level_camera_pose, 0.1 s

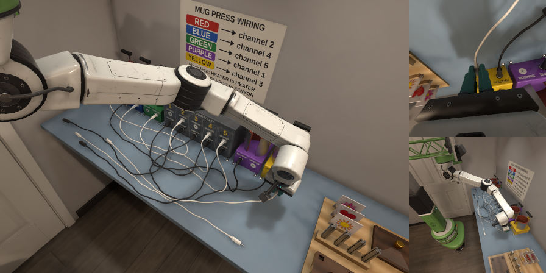R 306 664 450, 21 94 27, -79 0 61, 11. Base. Camera 736, 5 69 72, 100 -8 0
R576666362521594527421500561011 B500500500

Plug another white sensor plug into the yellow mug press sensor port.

R580671367519594528417500555000
